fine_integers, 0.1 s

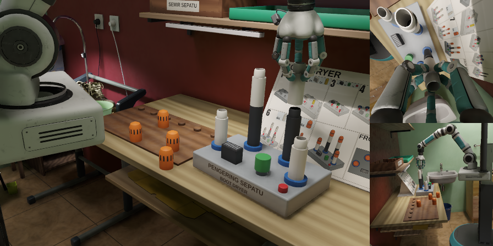R 648 -119 1060, 11 0 -99, 43 -90 5, 31, tips 0 -22 146, 22 -7 146, 15 20 146, -15 20 146, -22 -7 146. Base. Camera -1 -692 1254, 47 80 -37, 87 -50 1
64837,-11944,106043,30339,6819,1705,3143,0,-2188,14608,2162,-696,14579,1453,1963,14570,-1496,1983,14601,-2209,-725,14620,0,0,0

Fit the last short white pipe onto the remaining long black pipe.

64598,-12464,105448,30379,6690,1552,1642,0,-840,13914,273,-71,13574,189,441,13570,-334,223,13500,-298,49,13521,1,-3,0
